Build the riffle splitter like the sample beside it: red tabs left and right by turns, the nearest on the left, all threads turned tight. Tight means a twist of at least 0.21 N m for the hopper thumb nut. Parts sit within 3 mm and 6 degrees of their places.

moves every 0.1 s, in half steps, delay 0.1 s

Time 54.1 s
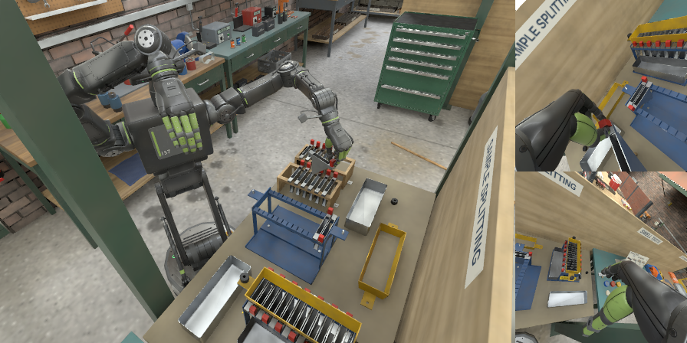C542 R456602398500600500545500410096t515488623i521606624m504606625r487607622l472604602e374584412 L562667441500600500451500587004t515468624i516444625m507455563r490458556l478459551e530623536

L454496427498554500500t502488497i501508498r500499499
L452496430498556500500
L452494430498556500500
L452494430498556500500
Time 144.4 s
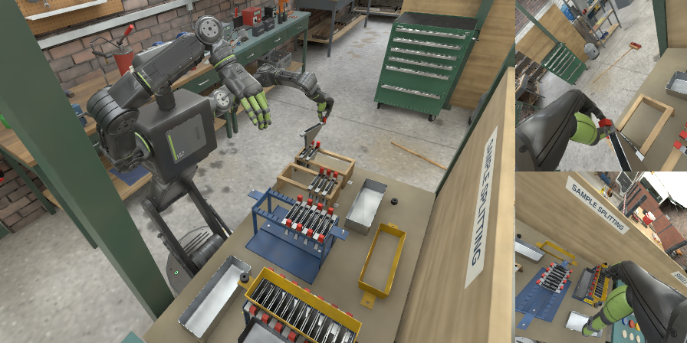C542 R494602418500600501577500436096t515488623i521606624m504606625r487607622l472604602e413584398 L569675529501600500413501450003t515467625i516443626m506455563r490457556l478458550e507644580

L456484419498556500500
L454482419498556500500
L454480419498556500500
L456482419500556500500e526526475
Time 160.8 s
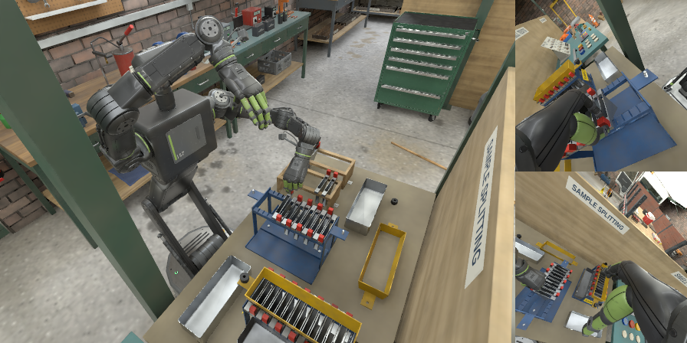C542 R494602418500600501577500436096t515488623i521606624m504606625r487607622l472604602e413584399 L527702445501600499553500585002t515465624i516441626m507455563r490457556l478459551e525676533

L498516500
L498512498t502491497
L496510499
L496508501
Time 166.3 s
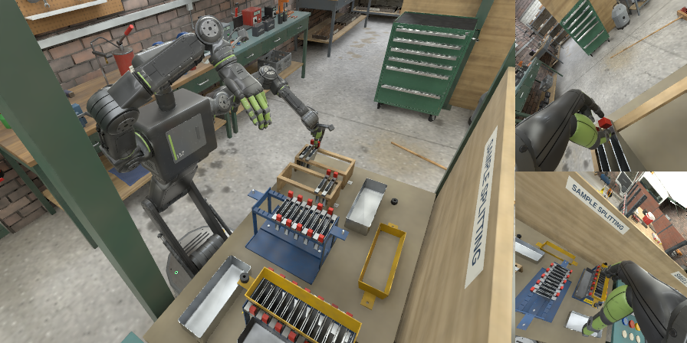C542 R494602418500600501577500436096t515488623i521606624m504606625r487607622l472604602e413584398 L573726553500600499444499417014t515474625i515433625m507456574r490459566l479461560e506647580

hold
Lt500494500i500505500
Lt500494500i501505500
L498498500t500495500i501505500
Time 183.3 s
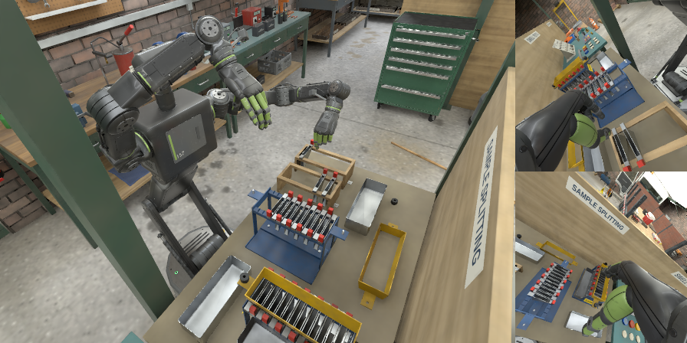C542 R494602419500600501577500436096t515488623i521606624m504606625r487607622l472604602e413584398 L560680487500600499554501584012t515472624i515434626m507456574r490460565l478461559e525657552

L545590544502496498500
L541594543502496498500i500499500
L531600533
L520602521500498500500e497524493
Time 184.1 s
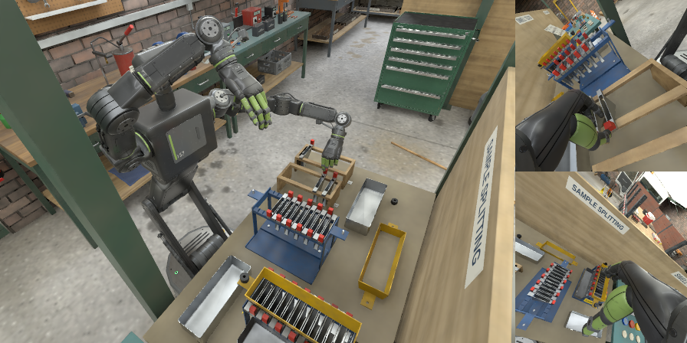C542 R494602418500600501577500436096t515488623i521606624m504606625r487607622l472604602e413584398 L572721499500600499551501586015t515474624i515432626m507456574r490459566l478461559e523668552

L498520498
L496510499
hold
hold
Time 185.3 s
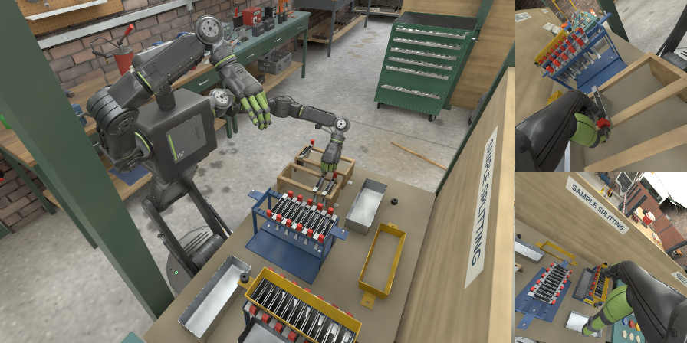C542 R494602418500600501577500436096t515488623i521606624m504606625r487607622l472604602e413584398 L572726499500600499550500586006t515469624i515439626m507456574r490459566l478461559e522670551

Lt500501500i501506500
Lt501497499i501505498
Lt501492497i501509496m500500498r500500497l501500498
Lt501488497i501509496m500500497
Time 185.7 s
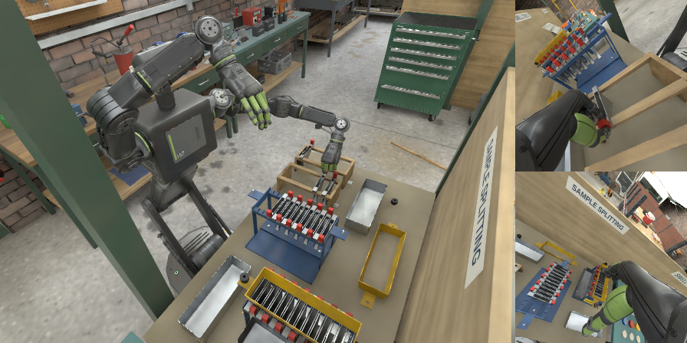C542 R494602418500600501577500436096t515488623i521606624m504606625r487607622l472604602e413584398 L572726498500600499550500586004t515469624i516443626m507456574r490459566l478461559e522670551

Lm500500497r500500497l501499497
Lm500500497r500500497
Li502510497m500500497r500500497l500500498
Lm500500497r500500497l500500498
hold
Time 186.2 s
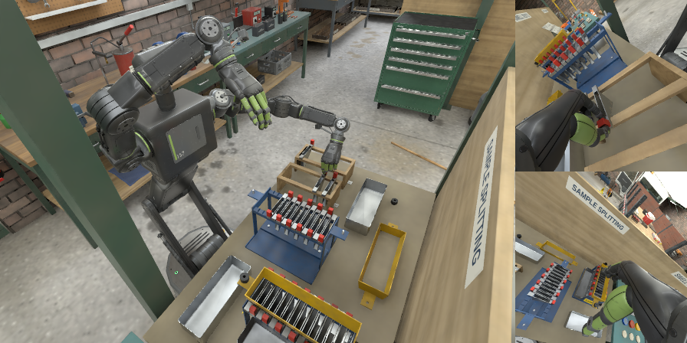C542 R494602418500600501577500436096t515488623i521606624m504606625r487607622l472604602e413584398 L572726499500600499550500586003t515467624i516443626m507456570r490460562l479460556e522670551

L498492498m500500497r500499497l500499498
L498470498
L496444501
L496416501m500500497r500499498l500499498
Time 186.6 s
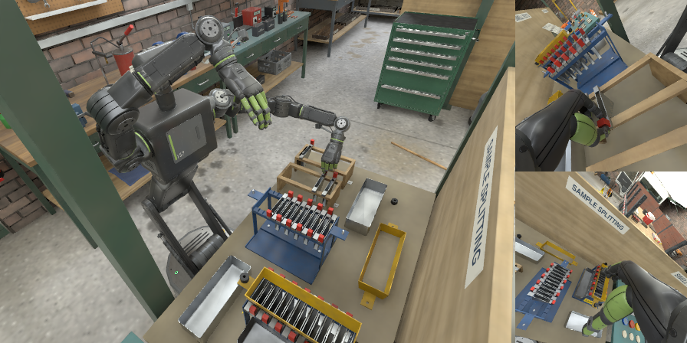C542 R494602418500600501577500436096t515488623i521606624m504606625r487607622l472604602e413584398 L573724498500600499550500586003t515467624i516443626m507456566r490459559l478459553e522670552

L496394501
L496382499
L498378500500500500500t502492498i501511496m500499498r499499499
L498378500e514458487
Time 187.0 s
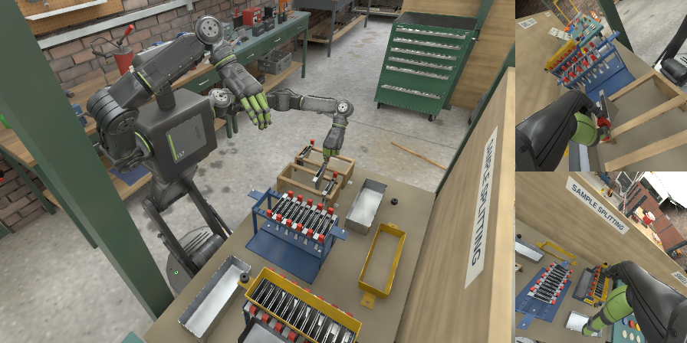C542 R494602418500600501577500436096t515488623i521606624m504606625r487607622l472604602e413584398 L572703499501600500550500586002t514466624i516442626m507456564r490458557l478458552e523663554

L493378497
L484380489
L467392476
L440422454500502500500
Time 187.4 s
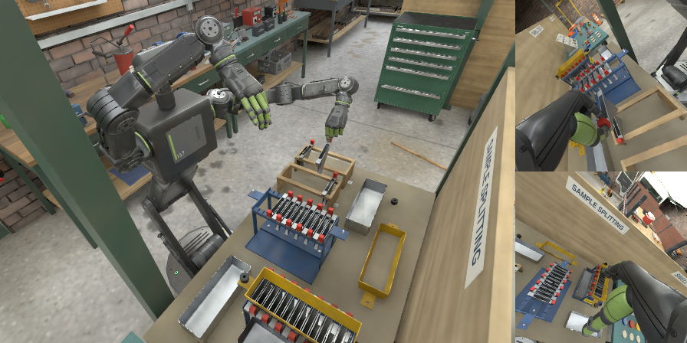C542 R494602418500600501577500436096t515488623i521606624m504606625r487607622l472604602e413584398 L571677498501600500550500586003t515467624i516442626m507455562r489457556l478458551e526654551

L419456436
L407478426500502500500e497502507
L404488424498504500500e500508498
L402494423e505510485
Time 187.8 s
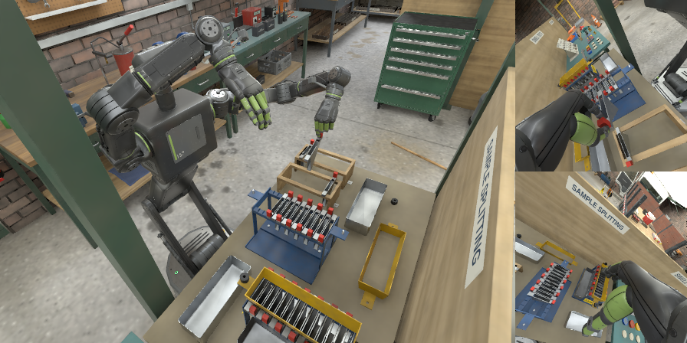C542 R494602418500600501577500436096t515488623i521606624m504606625r487607622l472604602e413584398 L556665485502600500552499586003t515467624i516442626m507455562r489457556l478458551e526653551

L404496423498502502500e506508480
L402494423
L402494423498502500500
L404502424498504500500
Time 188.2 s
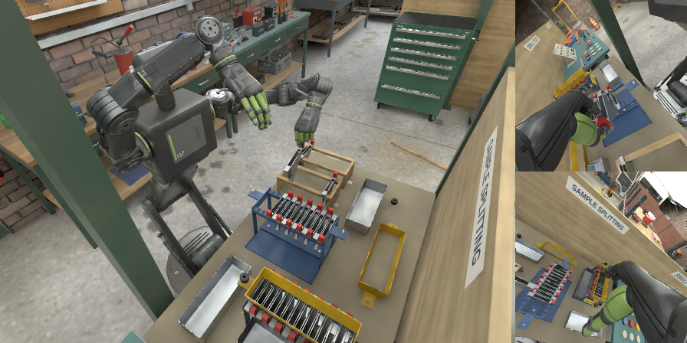C542 R494602418500600501577500436096t515488623i521606624m504606625r487607622l472604602e413584398 L535664469501600500553499585003t515467624i516442626m507455562r489457556l478458551e528655546

R496498501 L411516429
L437554447500502500500
L466590470
L488598488
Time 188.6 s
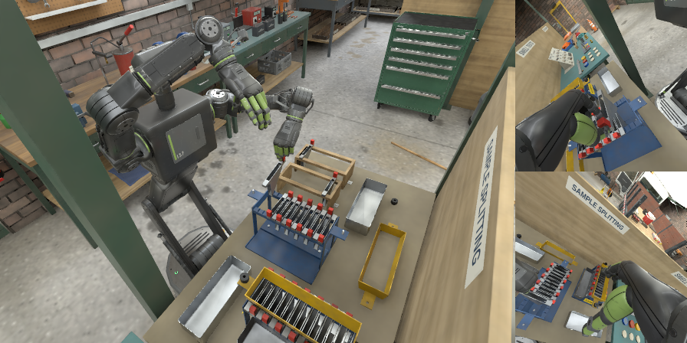C542 R494602418500600501577500436096t515488623i521606624m504606625r487607622l472604602e413584399 L517670454502600500555499583003t515467624i516442626m507455562r489457556l478458551e530658536

L499588496e488532523
L502566500
L500544498
L497524496
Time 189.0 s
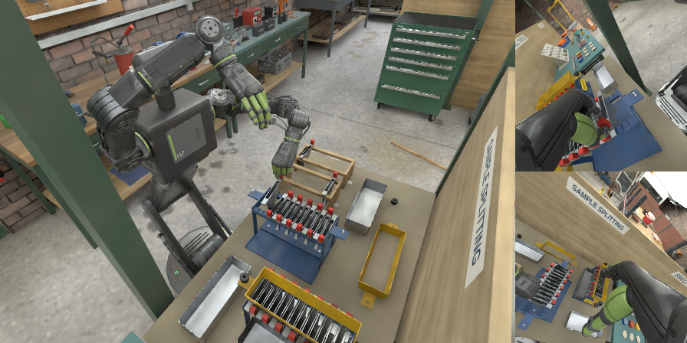C542 R494602419500600500577500436096t515488623i521606624m504606625r487607622l472604602e413584399 L517689452501600500555499583003t515467624i516442626m507455562r489457556l478458551e528666540

L498510498
hold
hold
hold
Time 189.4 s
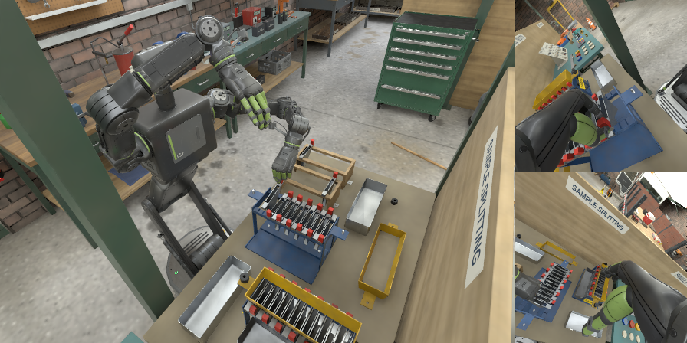C542 R494602418500600501577500436096t515488623i521606624m504606625r487607622l472604602e413584399 L517693451501600500555499583003t515467624i516442626m507455562r489457556l478458551e527667541

L502506500498500498500
L504516497
L502520498
L500518498
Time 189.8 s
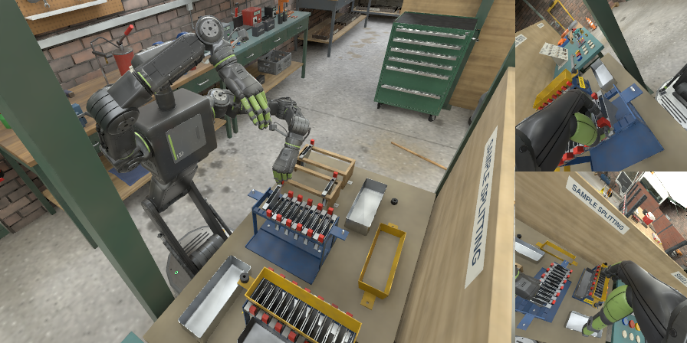C542 R494602419500600501577500436096t515488623i521606624m504606625r487607622l472604602e413584399 L518695451502600499555500583003t515467624i516442626m507455562r489457556l478458551e527668541

L498510500
hold
hold
hold
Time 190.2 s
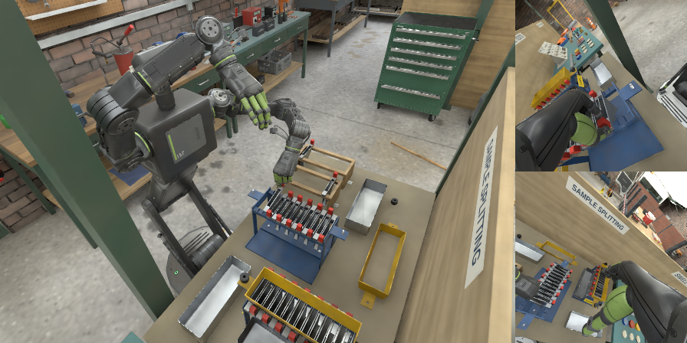C542 R494602418500600501577500436096t515488623i521606624m504606625r487607622l472604602e413584399 L518698451502600499555500583003t515467624i516442626m507455562r489457556l478458551e526669542

hold
hold
hold
L496498499500498500500
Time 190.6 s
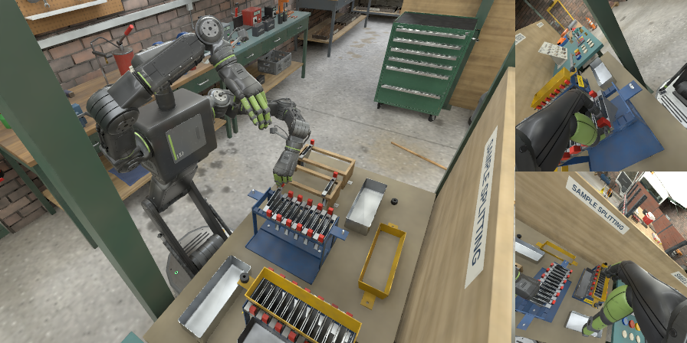C542 R494602418500600501577500436096t515488623i521606624m504606625r487607622l472604602e413584399 L518698451502600499555500583003t515467624i516442626m507455562r489457556l478458551e526669542

L496500499500496498500
L496504499
L496508501
L498510500
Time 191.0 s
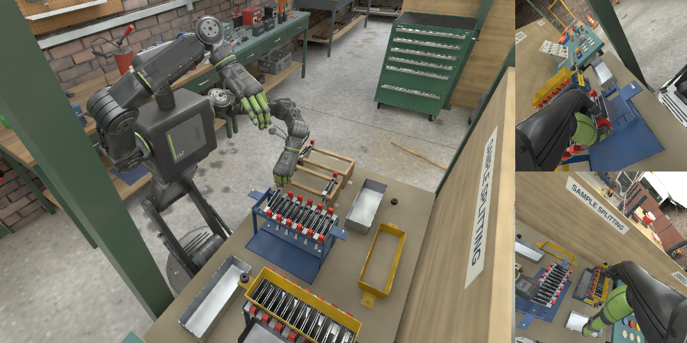C542 R494602418500600501577500436096t515488623i521606624m504606625r487607622l472604602e413584399 L518699451503600499554500584003t515467624i516442626m507455562r489457556l478458551e526669542

L498512500
L496516499
L496520499
L498518498
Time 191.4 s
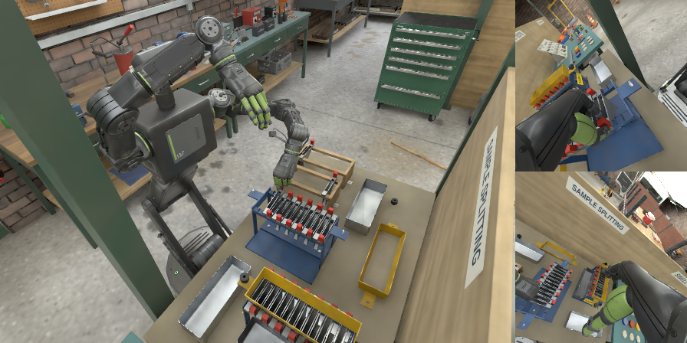C542 R494602418500600501577500436096t515488623i521606624m504606625r487607622l472604602e413584399 L518702451503600499554500584003t515467624i516443626m507455562r489457556l478458551e525670543

L498516500
L498510500
L498508500
hold
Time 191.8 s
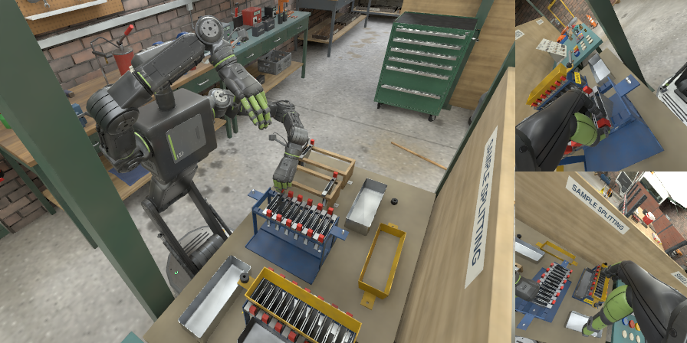C542 R494602418500600501577500436096t515488623i521606624m504606625r487607622l472604602e413584399 L518706451503600499554500584003t515467624i516443626m507455562r489457556l478458551e525672543

Lt501490497r500499499
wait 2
Lt501492498i501507498
L498496498t500497499i500502499
Lt500501500i500499500
L498492498t500503500i500497500
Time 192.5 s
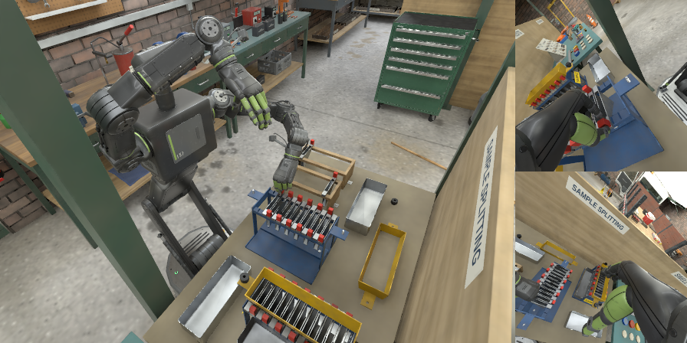C542 R494602419500600501577500436096t515488623i521606624m504606625r487607622l472604602e413584399 L518707451503600499554500584004t515468624i516443626m507455562r490457556l478458551e525672543

L496470501t500505500i499495500
L498446502500496500500t500508500i499490500m500501505r500500503l501502503
L511436514500484500500t500504500i499492500m500501504r500502505l500501503
L522442528500470500500i500495500m500501508r501504505l501502506
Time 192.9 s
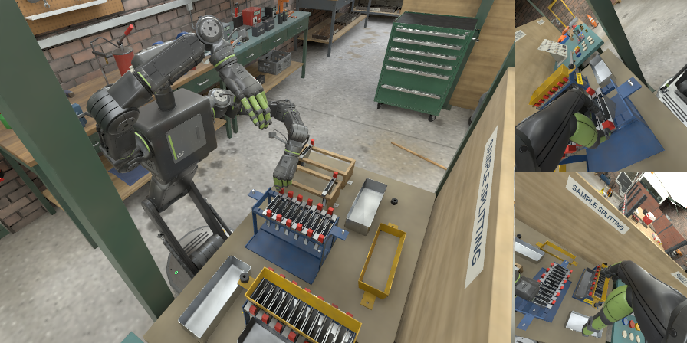C542 R494602418500600501577500436096t515488623i521606624m504606625r487607622l472604602e413584399 L518701451503600499553500585011t515473624i515437626m507455563r490457556l478459552e526670543

L533466543500456500500t500499500m500500505r500502505
L540490551500446500500r500499504l500500503
L543500555500444500500m499500502r500499503l500500502
L543502553498444500500m499500502r500500502l500500502
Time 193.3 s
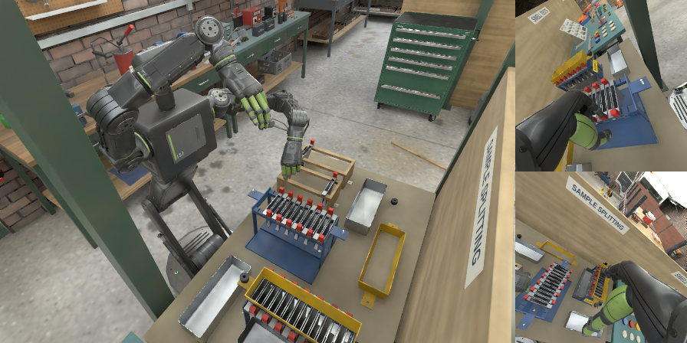C542 R494602419500600501577500436096t515488623i521606624m504606625r487607622l472604602e413584399 L525693460503600499524500597015t515474625i515432626m507456570r490460563l479461557e523664555

L544502551498444500500
L542502551500444502500m500500502r500501501
L542500551500444502500m500500502r500500501
L543500553500444500500r500500501
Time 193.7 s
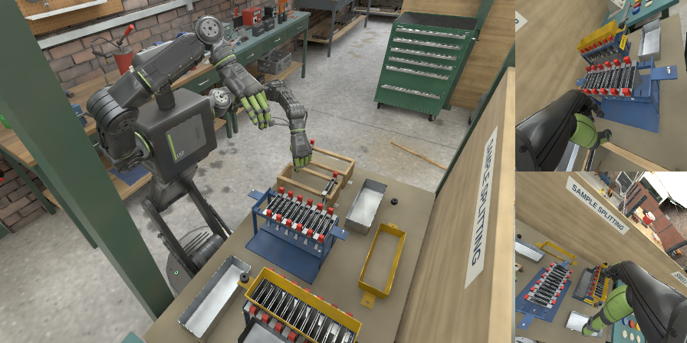C542 R494602419500600501577500436096t515488623i521606624m504606625r487607622l472604602e413584398 L535694472502600499481501598015t515474625i515432626m506456572r490460565l478461559e516656569

L541500555500444500500
L539502556500444500500m500500501
L537502558500444500500
L534502559500444500500
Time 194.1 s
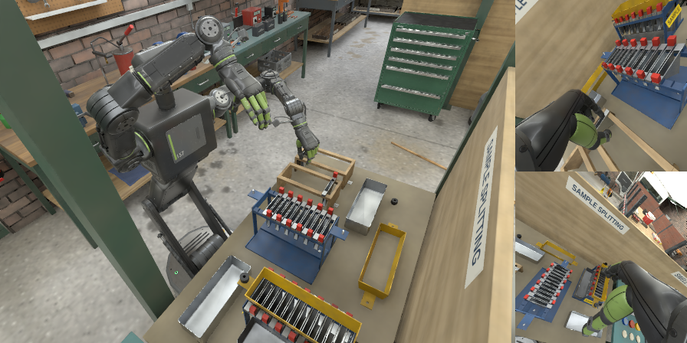C542 R494602419500600501577500436096t515488623i521606624m504606625r487607622l472604602e413584398 L545695484501600499442501581015t515474625i515432626m506457574r490460566l478461559e509649577

L530502562502444500500
L529504566502444500500
L525504569500444500500
L521502569500444500500e480482514
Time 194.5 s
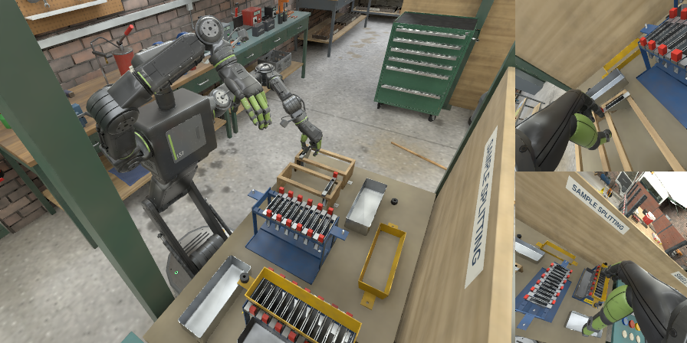C542 R494602419500600501577500436096t515488623i521606624m504606625r487607622l472604602e413584398 L553696498501600500413501550015t515474625i515432626m506457574r490460566l478461559e504642582

L518504572500444500500e480486514
L516504574500444500500
L515504579500444500500
L513506579500444500500
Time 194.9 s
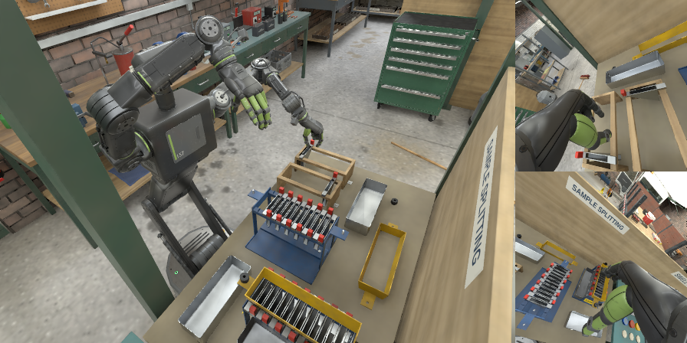C542 R494602419500600501577500436096t515488623i521606624m504606625r487607622l472604602e413584398 L558697514501600499400501510015t515474625i515432626m506457574r490460566l478461559e499638585

L511506579502444500500
L511506579502444502500
L511504579500444500500
L511504579500444500500
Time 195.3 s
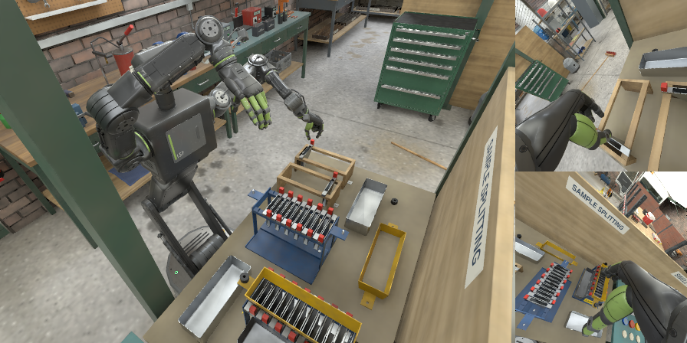C542 R494602419500600501577500436096t515488623i521606624m504606625r487607622l472604602e413584398 L561699531500600499406500467015t515474625i515432626m506457574r490460566l478461559e496634587

L511504579502444500500
L511510577502444500500
L509534571500450500500
L508562562500458500500
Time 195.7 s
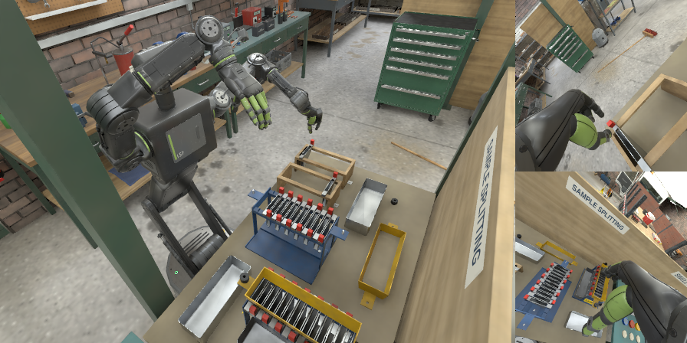C542 R494602419500600501577500436096t515488623i521606624m504606625r487607622l472604602e413584398 L564701549501600499428500430015t515474625i515432626m506457574r490460566l478461559e495633587

L505580536502474500500
L500584512502490500500
L496570501
L496546499
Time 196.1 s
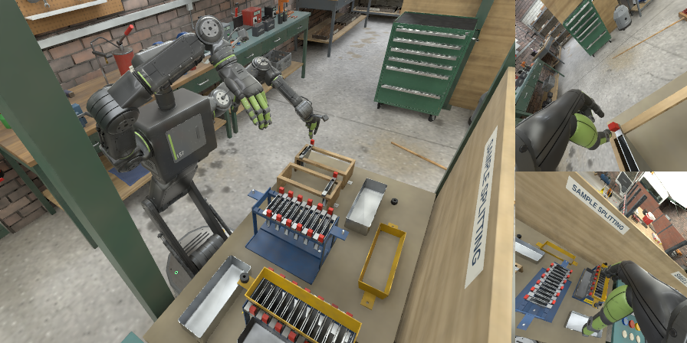C542 R494602419500600501577500436096t515488623i521606624m504606625r487607622l472604602e413584398 L566718558500600499444500417015t515474625i515432626m506457574r490460566l478461559e500638585

L496526499
L498512500
hold
hold
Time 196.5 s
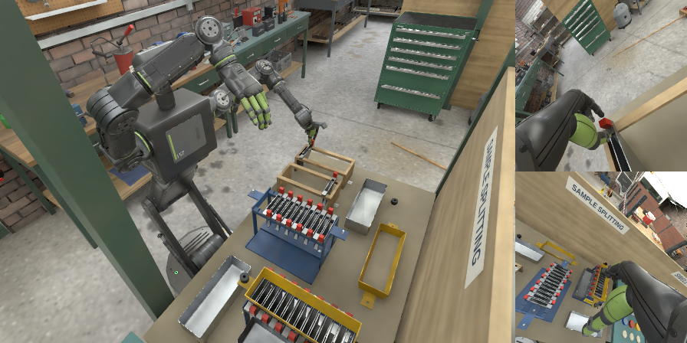C542 R494602418500600501577500436096t515488623i521606624m504606625r487607622l472604602e413584398 L566726558500600500444500417015t515474625i515432626m506457574r490460566l478461559e502641583

hold
Lt500494500i500506500
hold
Li500506500
Lt500495500i500507500
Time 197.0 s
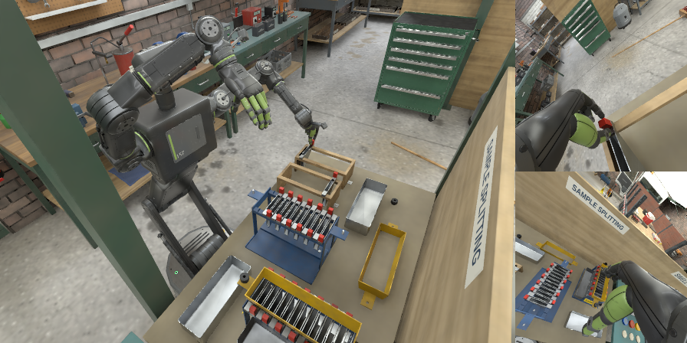C542 R494602418500600501577500436096t515488623i521606624m504606625r487607622l472604602e413584398 L566726558500600500444500417009t515470625i515436626m506457574r490460566l478461559e502641583

Lt500495500i501506500
Lt500495500i501507500
Lt500498499i501504499
Lt500493498i501508497m500500498r500500499l501500499
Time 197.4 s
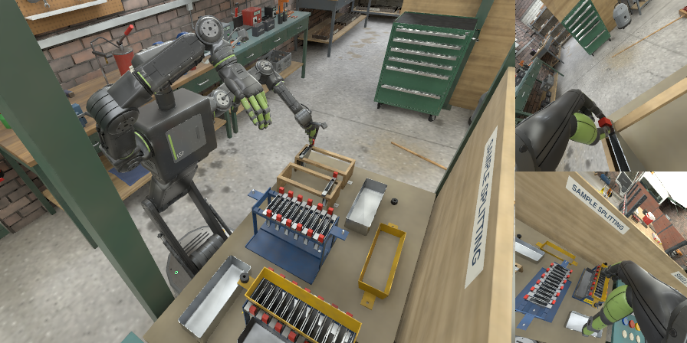C542 R494602418500600501577500436096t515488623i521606624m504606625r487607622l472604602e413584398 L566726558500600500444500417003t515467625i516441627m506457574r490460566l478461559e502641583

Lt501489496i502512495m500500497r500500497l501500497
Li501511496
Lt501488496m500500497r500500497
Lm500500497r500500497l500500498
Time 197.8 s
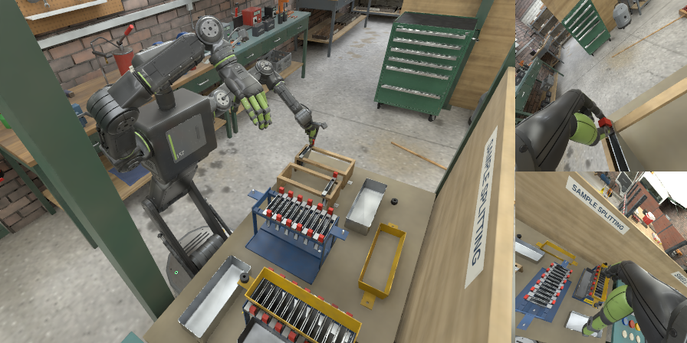C542 R494602419500600501577500436096t515488623i521606624m504606625r487607622l472604602e413584398 L566726558500600500444500417002t515467624i516443626m506456572r490460563l479460557e502641583

Lm500500497l500500498
hold
Lt501489497m500500497r500500497l501499498
L498484500
L498458500m500500497l500499498
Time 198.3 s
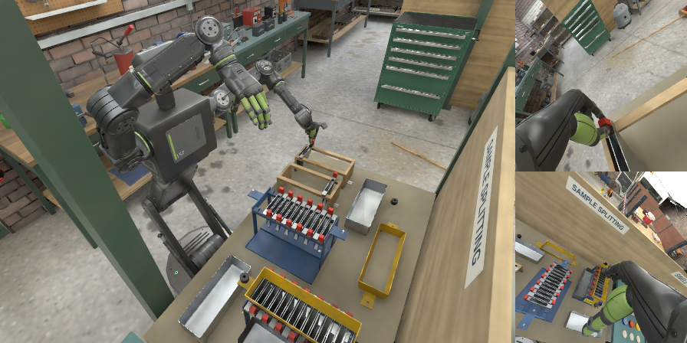C542 R494602419500600501577500436096t515488623i521606624m504606625r487607622l472604602e413584398 L566726558500600500444500417002t515466624i516442626m506456568r490460560l479460555e502641583

L496426499m500500497r500499498l500500498
L496402501
L498386500m500500497l500499498
L498378498m500499498r499499499e472482515
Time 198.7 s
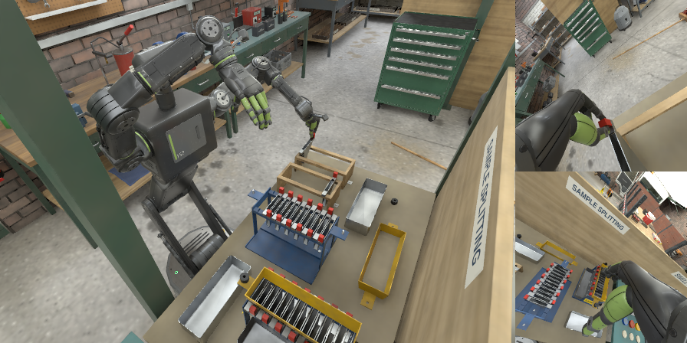C542 R494602419500600501577500436096t515488623i521606624m504606625r487607622l472604602e413584398 L566712558501600500444500417003t515467625i516443625m506456565r490459557l479460552e498636585

L494376491500504500500
L492380479500512500500
L486400458500524500500r500498499
L478432429498540500500
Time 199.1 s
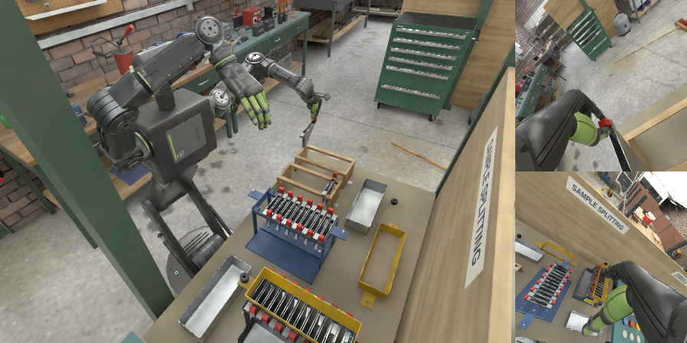C542 R494602419500600501577500436096t515488623i521606624m504606625r487607622l472604602e413584398 L565686556501600500441501419003t515467625i516443625m506455563r490458557l478458551e493632588

L473460409498552502500
L470474406500556500500
L472480406500556500500
L472484406498556500500
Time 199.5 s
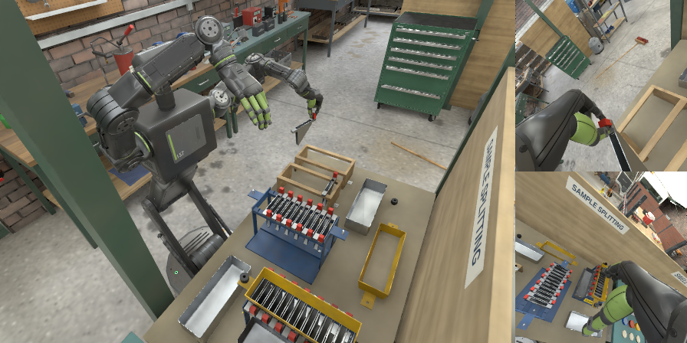C542 R494602418500600501577500436096t515488623i521606624m504606625r487607622l472604602e413584398 L560675538501600500416501445003t515467625i516443625m506455563r490457556l478458551e494634587

L472484406498556500500
L470482406498554500500
L470482406498554500500
L470482406500556500500
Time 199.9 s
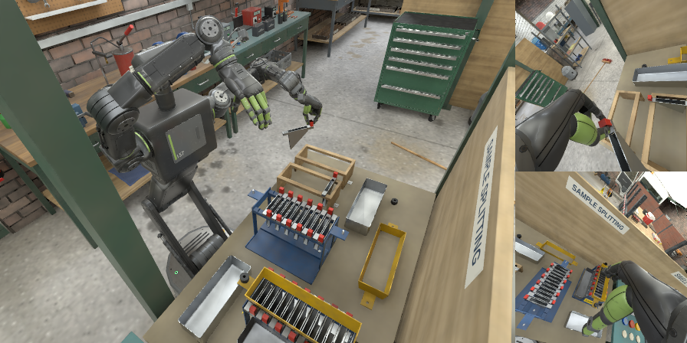C542 R494602419500600501577500436096t515488623i521606624m504606625r487607622l472604602e413584398 L554672518501600500401501485003t515467625i516443625m506455563r490457556l478458551e501639584

L468484408500556500500t502487496
L465486411498556500500
L461486414498556500500
L458486416500554500500e541528447
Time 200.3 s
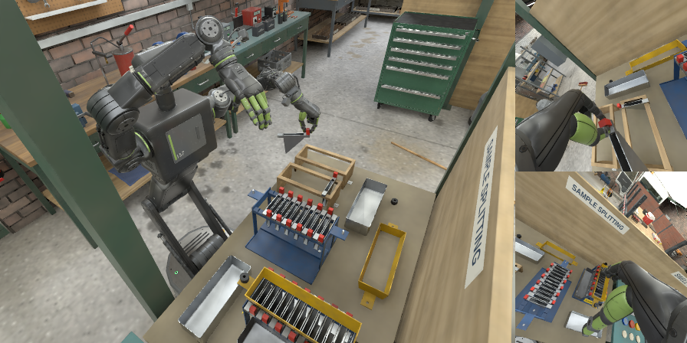C542 R494602418500600501577500436096t515488623i521606624m504606625r487607622l472604602e413584398 L548669497501600500404501527003t515467625i516443625m506455563r490457556l478458551e511649575

L456488419500554500500
L453490421498556500500
L449492424498556502500
L445492427500554500500
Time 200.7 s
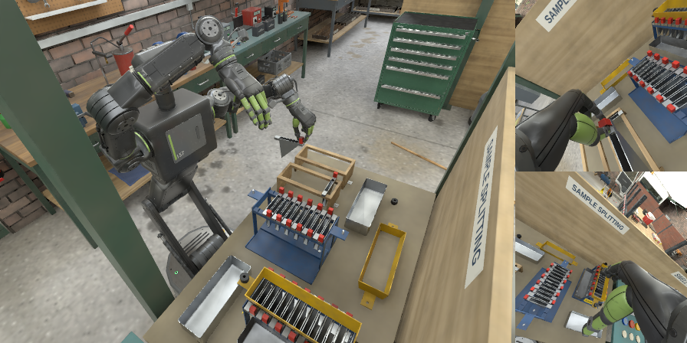C542 R494602418500600501577500436096t515488623i521606624m504606625r487607622l472604602e413584398 L539667479501600500424501564003t515467625i516443626m506455563r490457556l478458551e520655563

L444494429500554500500
L440494432498556502500
L436496433498556502500
L435498435500554500500
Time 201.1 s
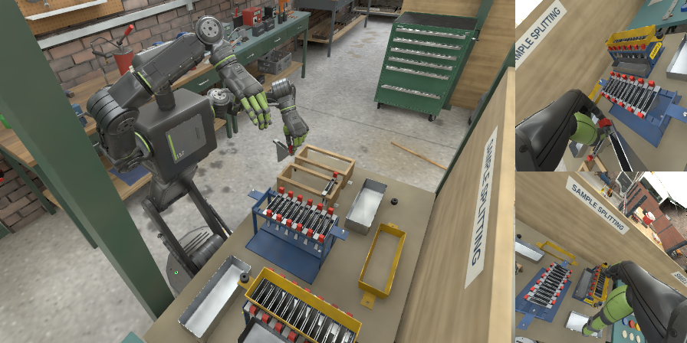C542 R494602418500600501577500436096t515488623i521606624m504606625r487607622l472604602e413584398 L527666463501600499457501590003t515467625i516443626m506455563r490457556l478458551e526659549

L437496437500554500500
L437496437500556500500
L435496435500556500500
L435498435500554500500
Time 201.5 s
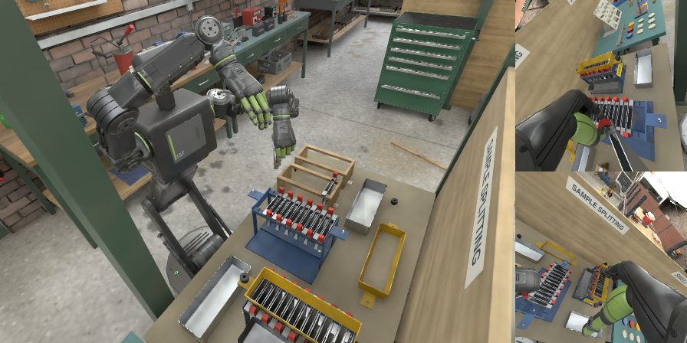C542 R494602418500600501577500436096t515488623i521606624m504606625r487607622l472604602e413584399 L513666449501600500498500600003t515467625i516443626m506455563r490457556l478458551e530663532

L435500435498554500500
L435502437498554500500
L445528445500548500500
L462570458500534500500
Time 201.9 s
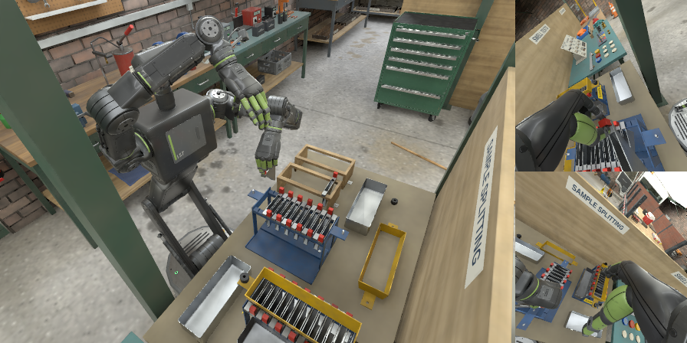C542 R494602418500600501577500436096t515488623i521606624m504606625r487607622l472604602e413584399 L500667435500600499539501592003t515467625i516443626m506455563r490457556l478458551e530664512

L477596476500520500500
L490596492
L498580500
L500558502
